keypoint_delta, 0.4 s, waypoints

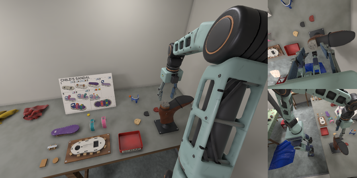R 195 474 540, 0 100 1, 98 0 22, 68. Base. Camera 782, 0 61 79, 100 0 0

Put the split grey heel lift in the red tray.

R501544498500499498500500498 B500500500
